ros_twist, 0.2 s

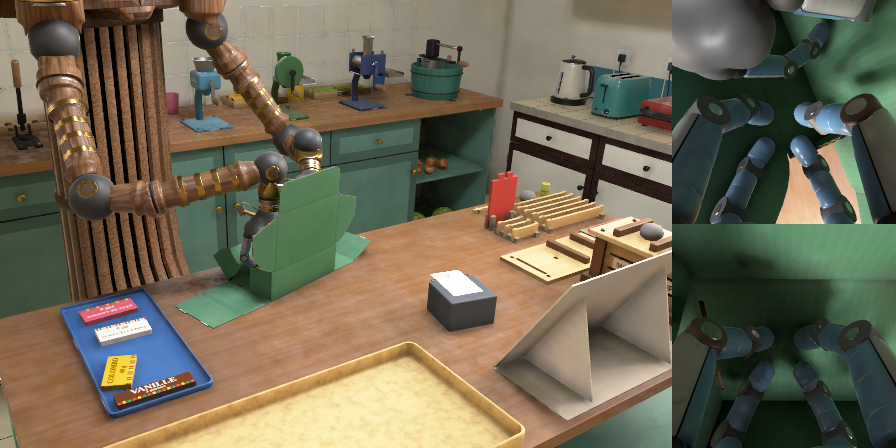R 643 -26 21, 0 0 -100, 70 71 0, 36, tips 0 -28 179, 27 0 178, 0 27 178, -27 0 179. L 687 92 106, 58 -48 -66, -81 -30 -50, 36, tips 0 28 179, 28 0 179, 0 -27 178, -23 1 176. Base. Camera 1764 -1063 807, -61 69 -39, 75 67 2

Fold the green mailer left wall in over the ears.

right_twist: {linear: {x: 0.000, y: 0.000, z: 0.000}, angular: {x: 0.00, y: 0.00, z: 0.00}}
right_gripper: {position: 0.040}
right_thumb: {thumb_x: 0.000, thumb_y: 0.000, thumb_z: 0.000}
right_index: {index_x: 0.000, index_y: 0.000, index_z: 0.000}
right_middle: {middle_x: 0.000, middle_y: 0.000, middle_z: 0.000}
right_ring: {ring_x: 0.000, ring_y: 0.000, ring_z: 0.000}
left_twist: {linear: {x: -0.046, y: -0.003, z: -0.024}, angular: {x: -0.05, y: -0.18, z: 0.10}}
left_gripper: {position: 0.036}
left_thumb: {thumb_x: 0.000, thumb_y: 0.000, thumb_z: 0.000}
left_index: {index_x: 0.000, index_y: 0.000, index_z: 0.000}
left_middle: {middle_x: 0.000, middle_y: 0.000, middle_z: 0.000}
left_ring: {ring_x: -0.011, ring_y: 0.002, ring_z: 0.005}
cmd_vel: {linear: {x: 0.000, y: 0.000}, angular: {z: 0.00}}
